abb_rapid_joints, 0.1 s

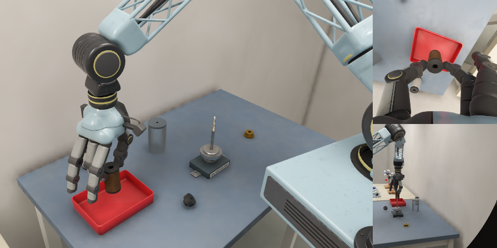R joints -5 51 62 113 -57 55 -25, 443 462 930, 0 -1 -100, -52 85 -1, 34, tips 0 -29 175, 30 95 176, 0 28 178, -30 94 176. Torso joints 515. Camera -181 629 1453, 73 -43 -53, -48 -87 5
MoveAbsJ [-5.2,50.9,62.1,112.6,-56.9,55.4,-24.6], vmax, fine, tool0;
g_MoveTo 33.9;
Set_thumb [0.0,-29.3,175.4];
Set_index [30.3,94.9,175.9];
Set_middle [0.0,27.9,177.9];
Set_ring [-30.3,94.5,176.4];
Set_torso [514.8];

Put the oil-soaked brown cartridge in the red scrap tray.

MoveAbsJ [-5.5,51.2,61.3,113.0,-57.7,54.3,-23.8], vmax, fine, tool0;
g_MoveTo 19.2;
Set_thumb [0.0,-17.2,171.7];
Set_index [30.3,94.5,176.0];
Set_middle [0.0,6.2,170.9];
Set_ring [-30.3,94.6,176.3];
